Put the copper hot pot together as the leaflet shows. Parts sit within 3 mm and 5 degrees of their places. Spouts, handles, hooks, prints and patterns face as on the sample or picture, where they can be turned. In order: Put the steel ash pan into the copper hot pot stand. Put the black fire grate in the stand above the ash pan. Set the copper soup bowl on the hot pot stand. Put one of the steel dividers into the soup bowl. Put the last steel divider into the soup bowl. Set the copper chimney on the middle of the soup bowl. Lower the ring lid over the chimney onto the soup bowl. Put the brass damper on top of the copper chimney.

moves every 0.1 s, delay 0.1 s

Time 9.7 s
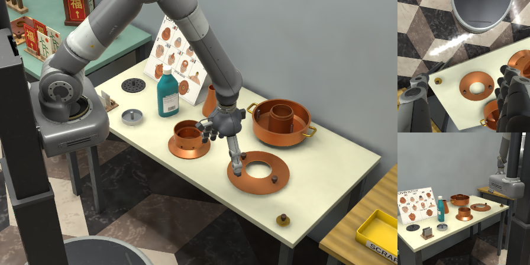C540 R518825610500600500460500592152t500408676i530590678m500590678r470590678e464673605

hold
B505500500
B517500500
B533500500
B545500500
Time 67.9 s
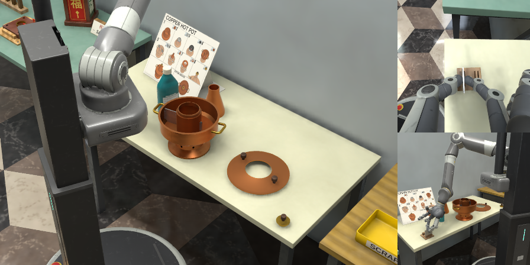C540 R397870747473587540574492567001t500486676i530624657m500510678r470621660e453719701

Rt500508496i500497502m500485492r500500499
R500499500t500515492i500493505m500475486r500496503
R500496500t500517492i500492507m500473485r500493505
R500492500i500492506r500494505
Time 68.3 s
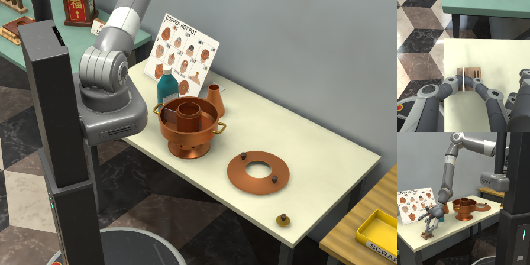C540 R397870747473587540574492567000t500488675i530619661m500508677r470616665e453720701

R500485500i500492506r500496503
R500477500i500491506r500498501
R502466499i500497502
R504457497
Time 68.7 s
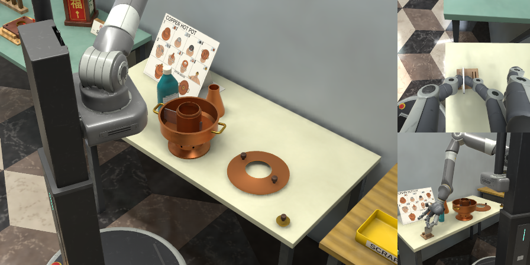C540 R397861747473587541574492567000t500488675i530605672m500508677r470609670e452713699

R509453494500499499500i500503498r500496503
R514453491500498499500r500494503
R520455488500498500500
R526459485499498501500r500499500
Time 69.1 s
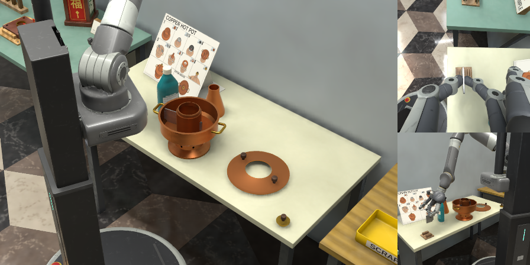C540 R402841744473587541573490568000t500488675i530604673m500508677r470604673e453694689

R532464482499497501500r500497502
R535469479500497500500r500495503
R538474478500497500500r500495502
R539479477499497500500r500499500
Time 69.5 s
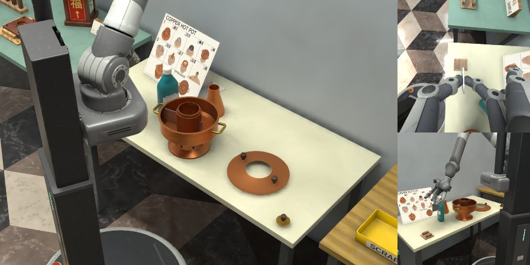C540 R416825735472587540570491571000t500488675i530604673m500508677r470600675e463680672

R539484476499497501500r500499500
R539487477500497501500r500497501
R541489477500497500500
R542491475500497500500
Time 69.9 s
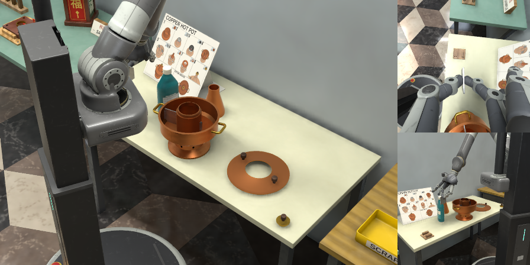C540 R433818725470587538567491574000t500488675i530604673m500508677r470597675e477674654

R542493474500497501500
R544495474499497501500
R544496474499498500500
R544497474500498500500
